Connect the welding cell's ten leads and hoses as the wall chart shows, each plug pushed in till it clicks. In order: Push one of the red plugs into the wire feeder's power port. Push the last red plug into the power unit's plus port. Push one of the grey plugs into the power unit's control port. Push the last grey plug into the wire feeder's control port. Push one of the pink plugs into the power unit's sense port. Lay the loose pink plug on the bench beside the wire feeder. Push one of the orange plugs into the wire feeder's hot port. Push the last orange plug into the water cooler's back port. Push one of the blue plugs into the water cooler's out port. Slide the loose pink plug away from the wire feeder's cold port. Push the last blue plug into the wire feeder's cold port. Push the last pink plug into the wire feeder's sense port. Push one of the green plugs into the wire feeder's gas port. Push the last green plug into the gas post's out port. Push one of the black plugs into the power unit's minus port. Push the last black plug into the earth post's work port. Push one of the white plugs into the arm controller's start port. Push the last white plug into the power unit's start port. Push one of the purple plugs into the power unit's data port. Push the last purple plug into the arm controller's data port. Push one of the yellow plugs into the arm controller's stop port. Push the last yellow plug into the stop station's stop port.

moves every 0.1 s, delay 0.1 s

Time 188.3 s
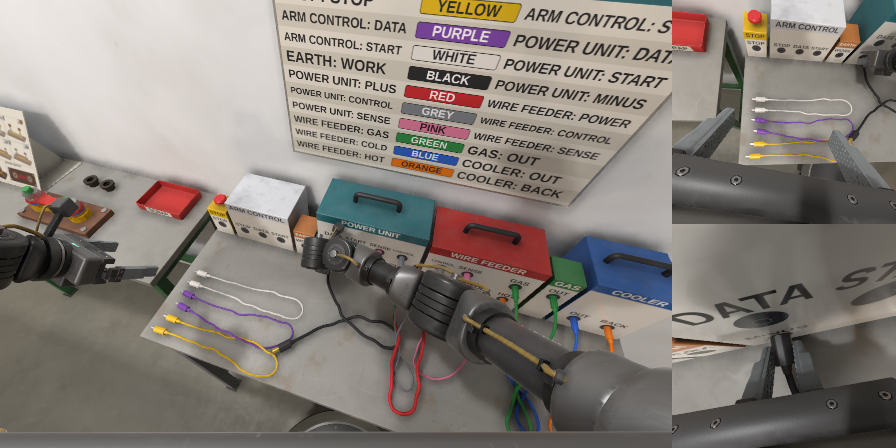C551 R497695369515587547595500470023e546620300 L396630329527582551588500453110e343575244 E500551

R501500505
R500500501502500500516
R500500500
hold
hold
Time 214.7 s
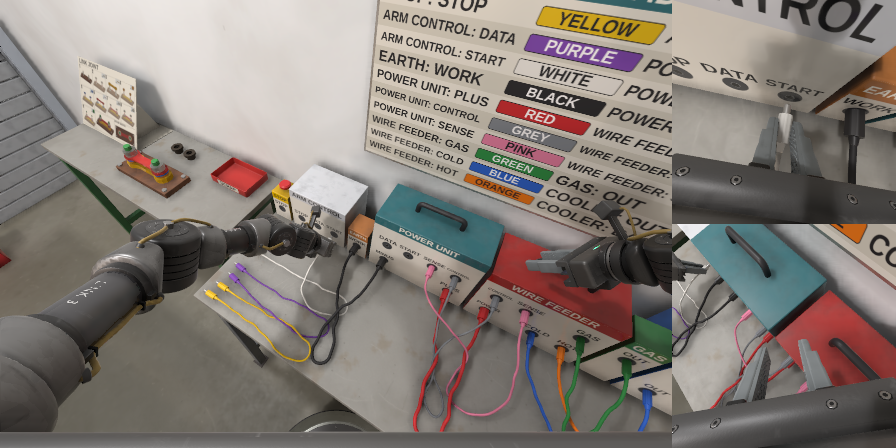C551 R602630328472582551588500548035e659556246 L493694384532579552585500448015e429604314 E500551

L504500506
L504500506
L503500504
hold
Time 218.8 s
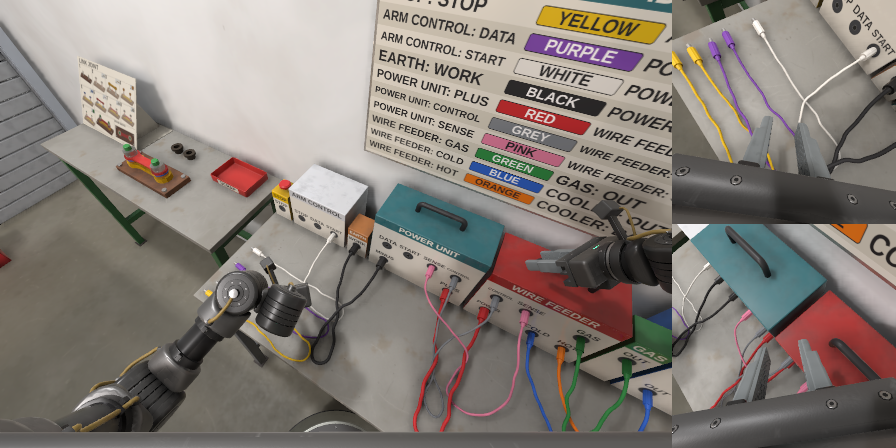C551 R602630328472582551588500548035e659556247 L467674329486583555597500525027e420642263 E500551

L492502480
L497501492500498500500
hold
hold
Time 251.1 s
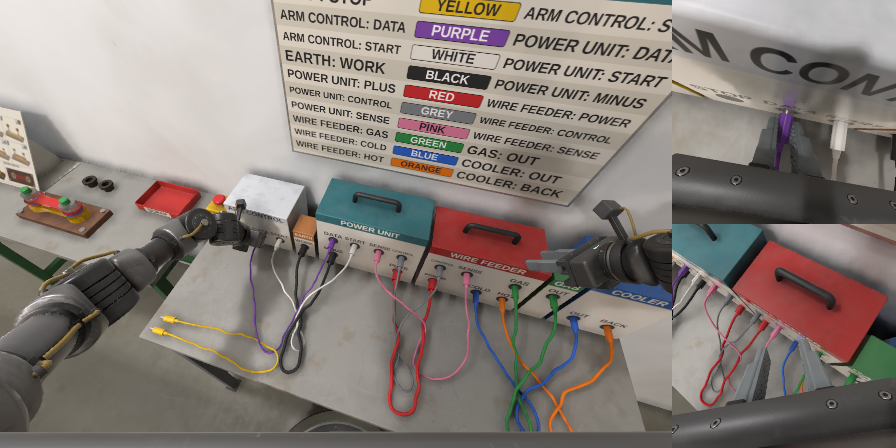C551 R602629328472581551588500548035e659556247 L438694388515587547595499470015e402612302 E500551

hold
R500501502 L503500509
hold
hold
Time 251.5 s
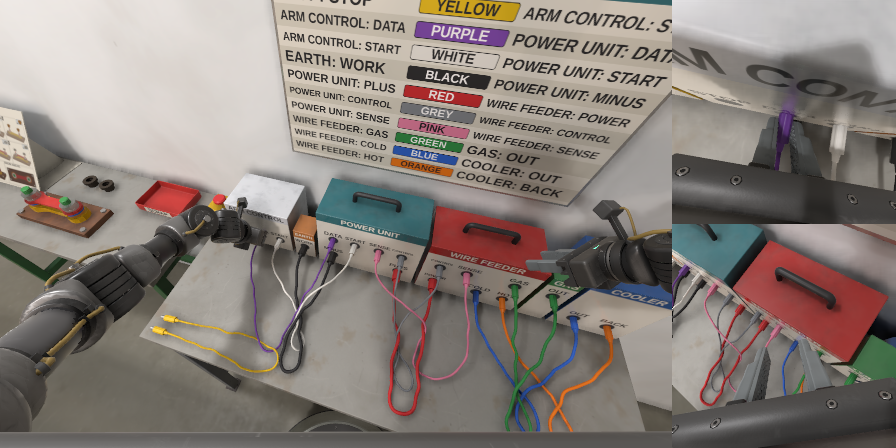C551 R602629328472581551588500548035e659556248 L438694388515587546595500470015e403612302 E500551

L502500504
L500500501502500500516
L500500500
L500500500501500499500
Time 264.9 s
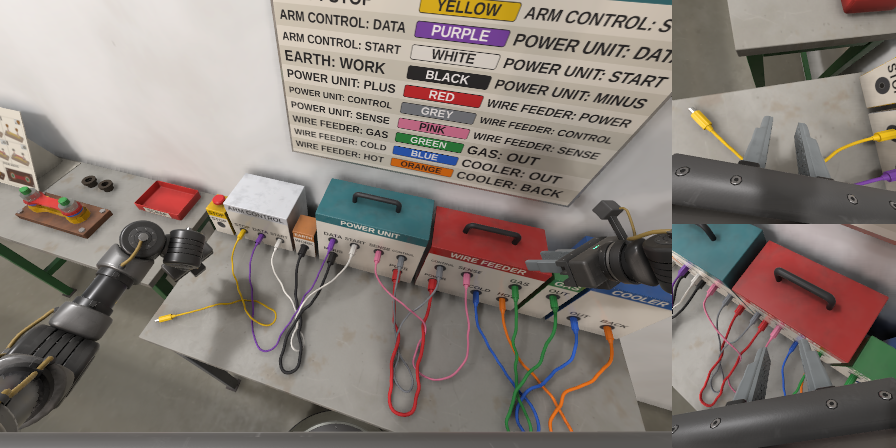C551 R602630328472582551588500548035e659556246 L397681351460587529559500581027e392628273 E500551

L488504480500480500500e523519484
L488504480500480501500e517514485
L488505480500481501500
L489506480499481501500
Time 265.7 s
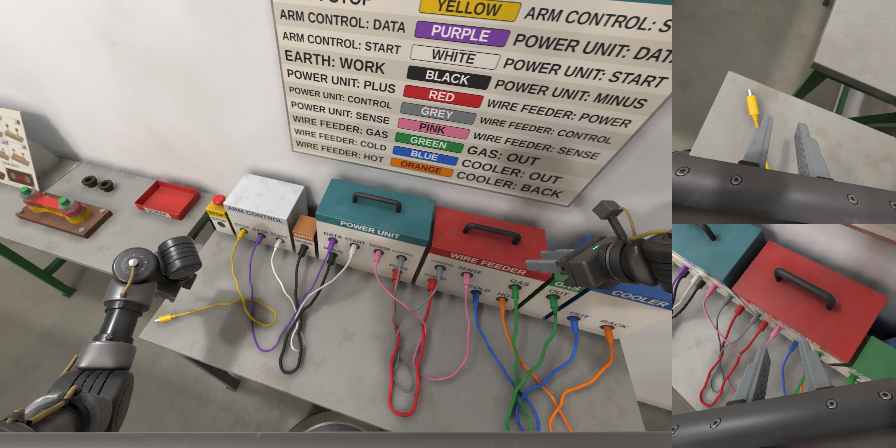C551 R602630328472582551588500548035e659556247 L387685336451587505510500599027e403637264 E500551

L488509480500481501500
L490511482500482501500
L492512485500485500500
L495508491500491500500
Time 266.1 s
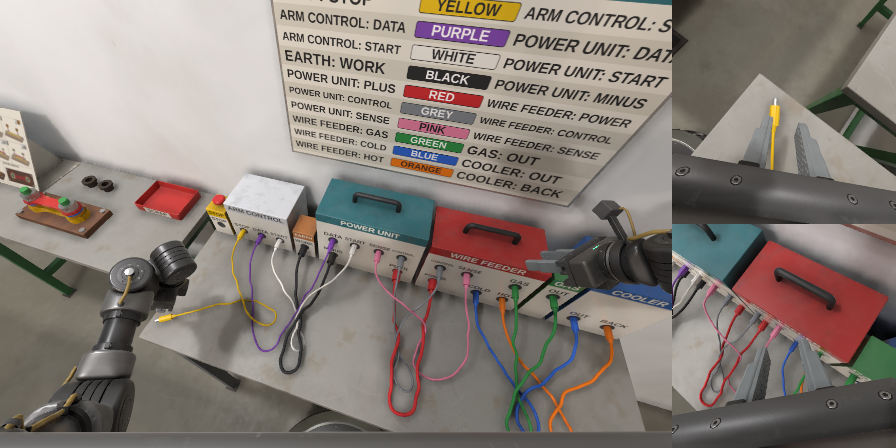C551 R602630328472582551588500548035e659556247 L383689328451587492483500599027e403638261 E500551

L498503497
hold
hold
L496514500500499500500
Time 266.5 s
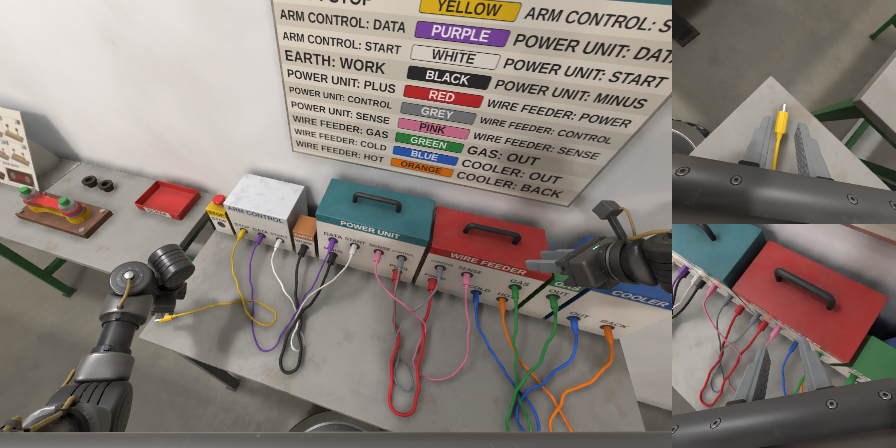C551 R602630328472582551588500548035e659556247 L382691326452587488475500597027e403638261 E500551

L492527500500497500500
L492528499
L497521499500499500500
L500515499
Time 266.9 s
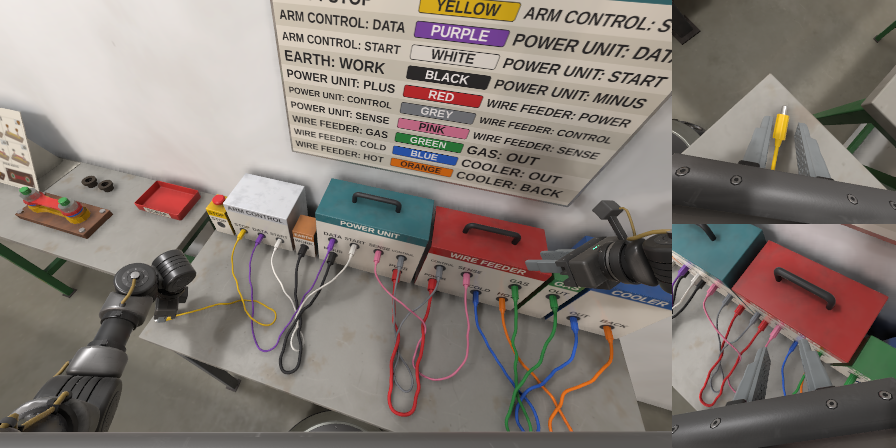C551 R602630328472582551588500548035e659556247 L379699326452587486472500596027e398635263 E500551

L501510500
L501506500
L501504500e500501497
L500503500e500502496
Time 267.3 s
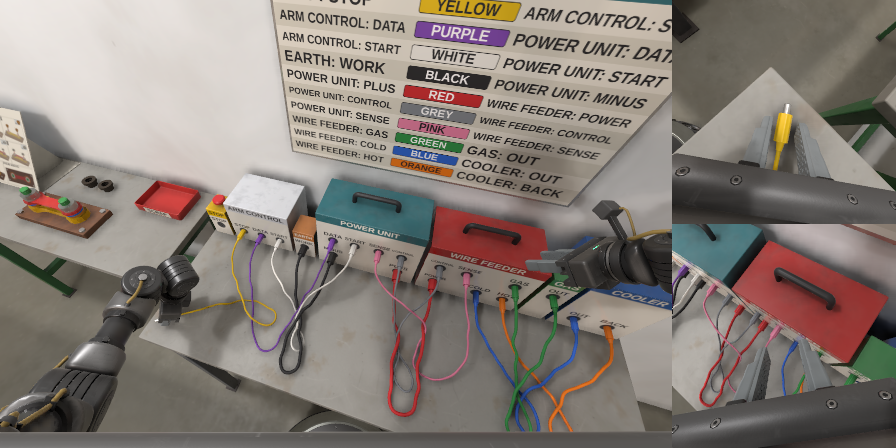C551 R602630328472582551588500548035e659556247 L379704326452586486472500596027e396634264 E500551

hold
hold
L500499500500500500473
hold
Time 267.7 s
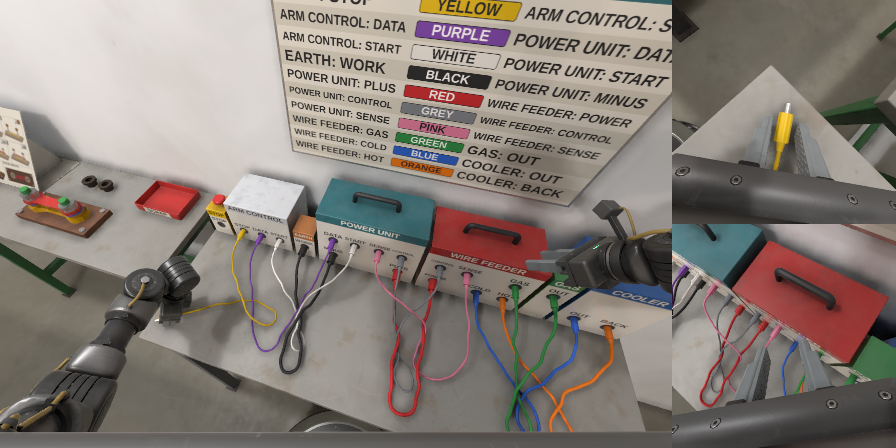C551 R602630328472582551588500548035e659556247 L379704326452587486472500596027e396634263 E500551

hold
hold
L500499500
L501494499
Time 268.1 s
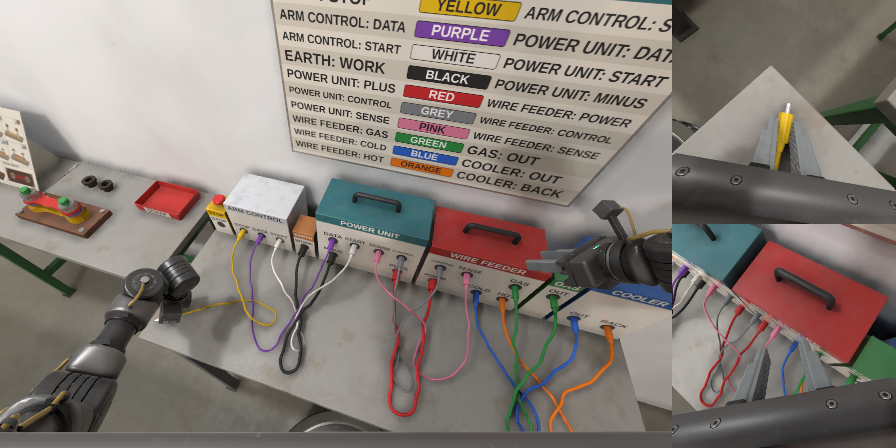C551 R602630328472582551588500548035e659556247 L379704326452587486472500596015e396634263 E500551

L502488498
L505482496500503500500
L508478492500506500500
L515476487500511500500
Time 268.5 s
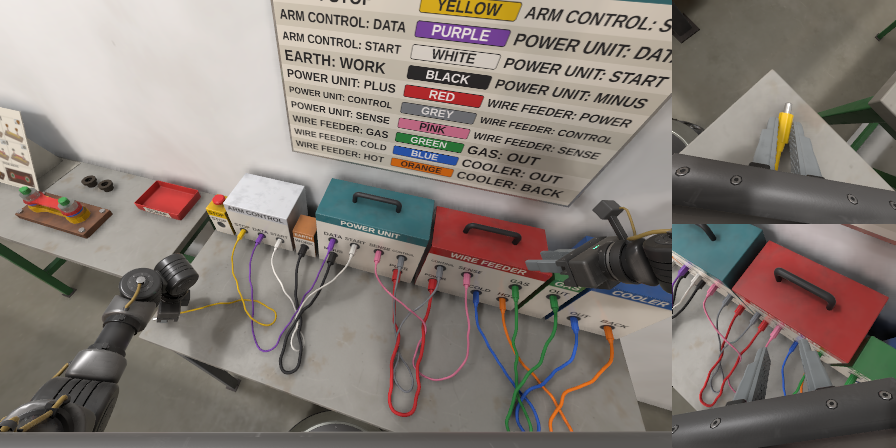C551 R602630328472582551588500548035e659556246 L381699324452587488475500597015e399637258 E500551

L520475482500515500500
L523476478499517501500
L524478476499518501500
L526482477500518500500
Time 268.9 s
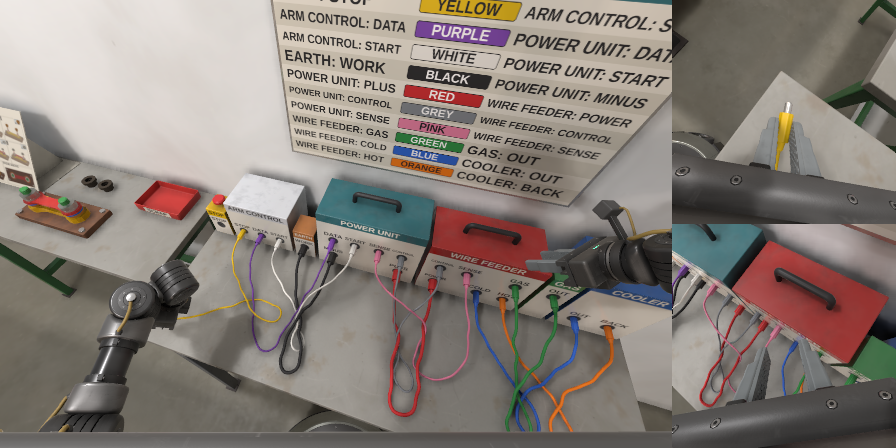C551 R602630328472582551588500548035e659556247 L388690318450587497493500600015e403641248 E500551

L526485477500519500500
L527486477499519500500e514504468
L527487477499519500500e513503469
L528488476500518500500e510501469
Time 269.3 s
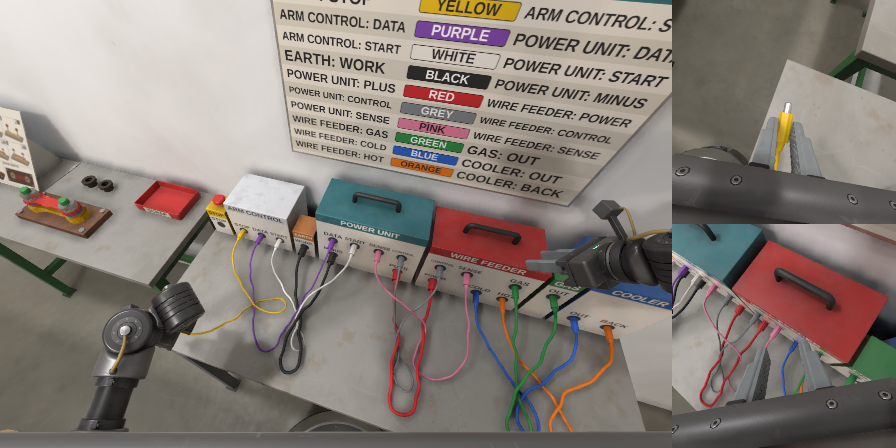C551 R602630328472582551588500548035e659556247 L399683309451587510520500598015e408643234 E500551

L528489475500518500500e506499468
L529489474500518500500e504497469
L529490475500518500500e502496472
L527492477500516500500
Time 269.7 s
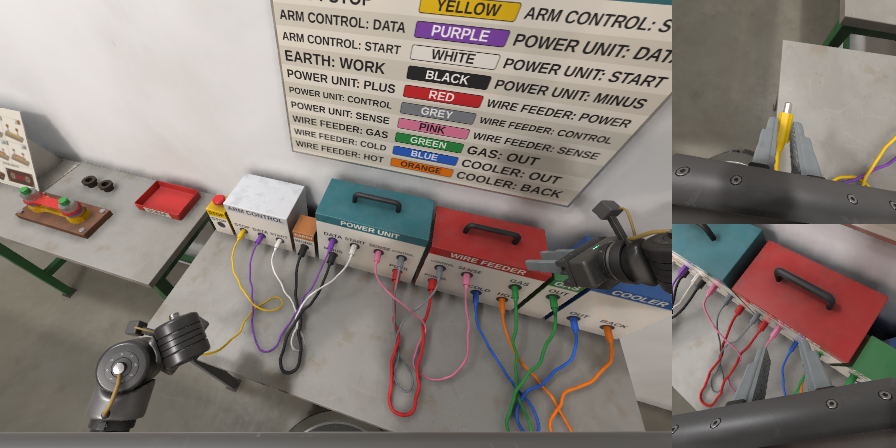C551 R602630328472582551588500548035e659556247 L410678299455587522544500590015e411643221 E500551

L523494480499512500500
L514497488499507500500
hold
L500500500
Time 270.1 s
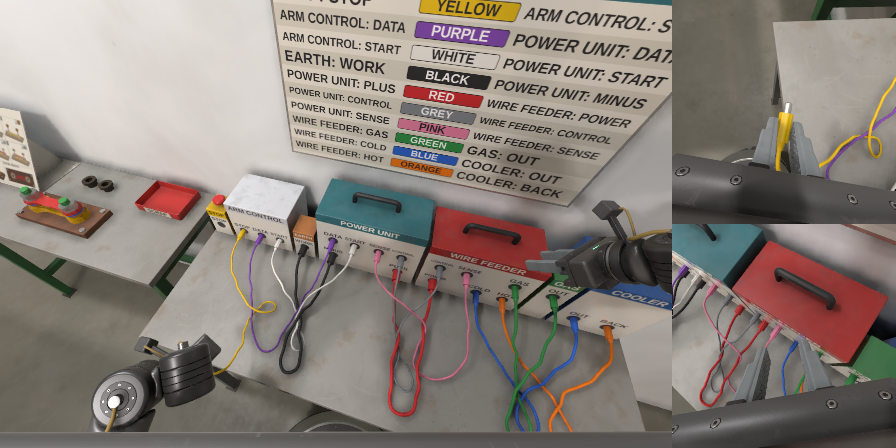C551 R602630328472582551588500548035e659556247 L420675291460587530560500580015e412642213 E500551

hold
hold
hold
hold
L499500500
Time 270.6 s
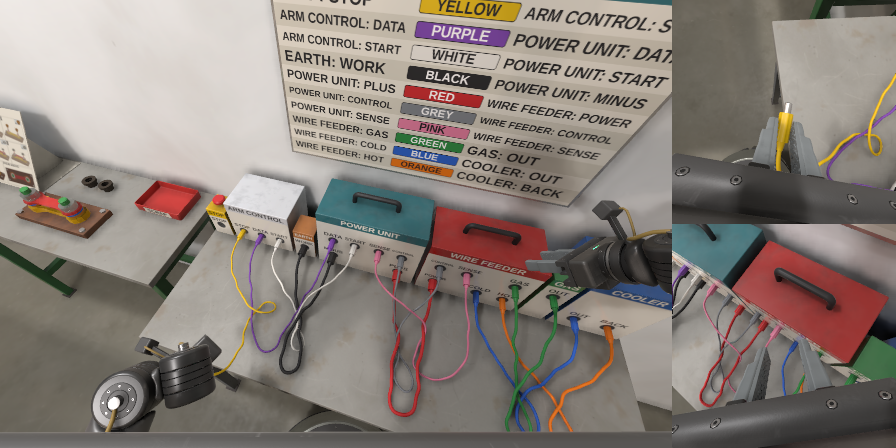C551 R602630328472582551588500548035e659556247 L420675291460587530560500580015e412642213 E500551

L499500500
hold
hold
B500500495
B500500482
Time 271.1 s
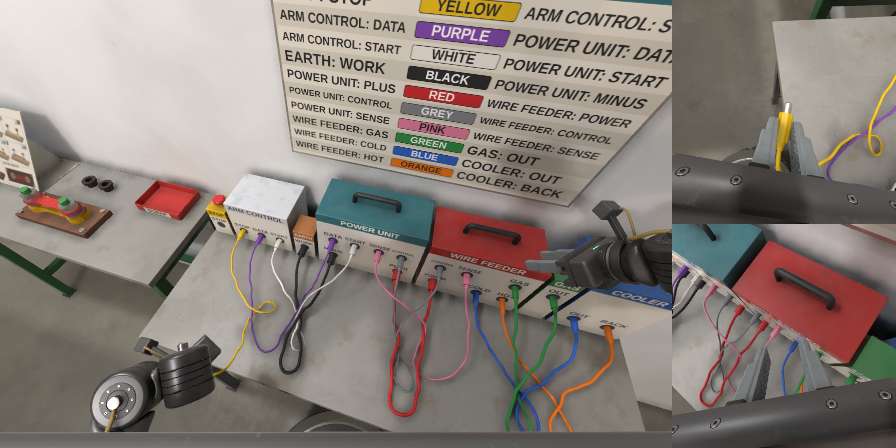C551 R602630328472582551588500548035e659556247 L419675291460587530560500580015e411642213 E500551

R501500499 B500500464
L501499500 B500500448
R502500498 L502499500 B500500438
B500500434
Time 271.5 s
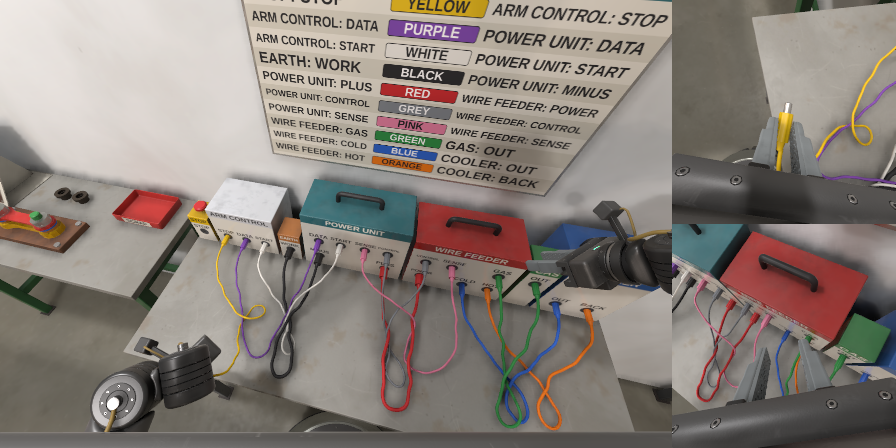C551 R602630328472582551588500548035e660556242 L420675291460587530560500580015e412642215 E500551

B500500437
B500500445
B500500461
B500500480
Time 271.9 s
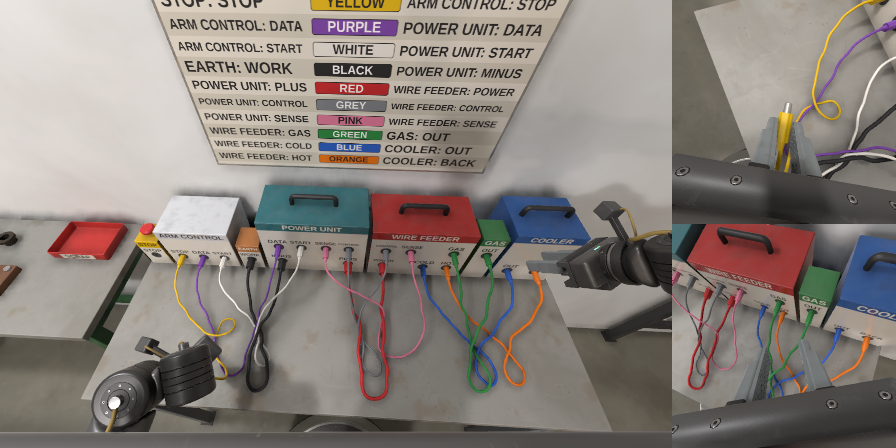C551 R602630328472582551588500548035e659556246 L420675291460587530560501580015e411642213 E500551

L499500500
R498500502 L498501500
hold
hold
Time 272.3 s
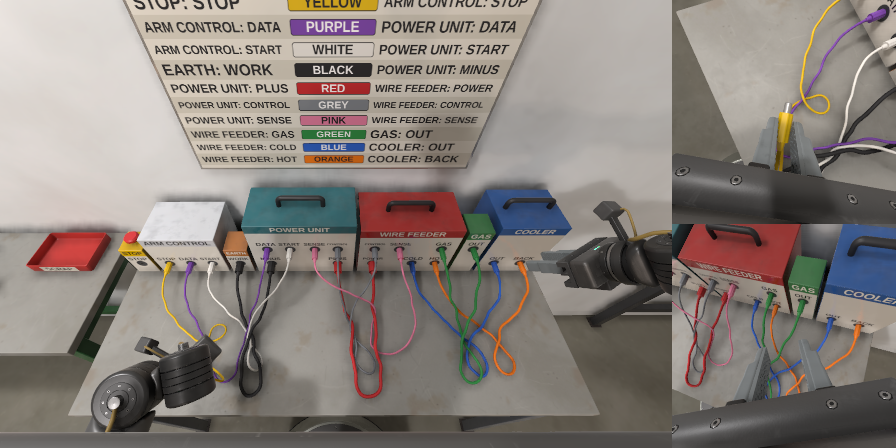C551 R602630328472582551588500548035e659556247 L419675291460587530560500580015e411642213 E500551

hold
L490500508500503500500
L478502517500507500500
L465504526500511499500
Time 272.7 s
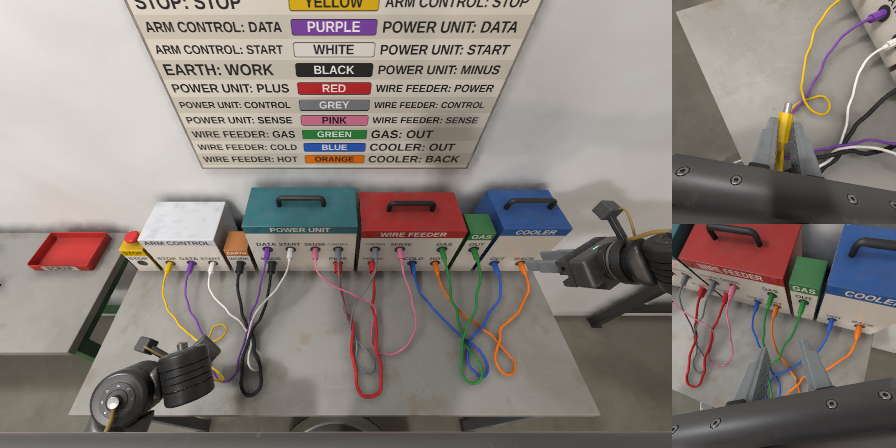C551 R602630328472582551588500548035e659556247 L418675292460587530561501579015e410641213 E500551

L458505531501514499500
L456505533501515500500
L458505533501516500500
L459506534500517500500
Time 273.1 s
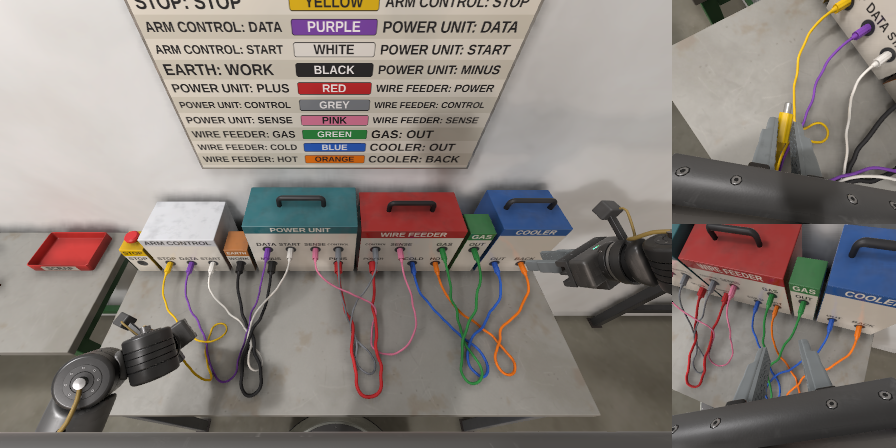C551 R602630328472582551588500548035e659556247 L402677303466587537574500567015e396637218 E500551

L456507535500518500500
L455509537500519499500e450461518
L456508537501519499500e469473517
L457508537501518500500e479480520
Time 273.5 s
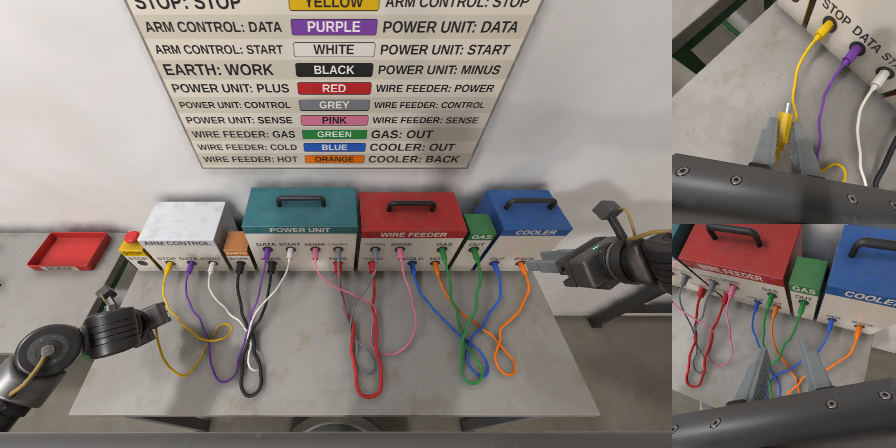C551 R602630328472582551588500548035e659556246 L385681318477587544589501546015e370621227 E500551

L458509538500518500500
L460511539500518500500
L461513539500517500500
L465514537500515500500
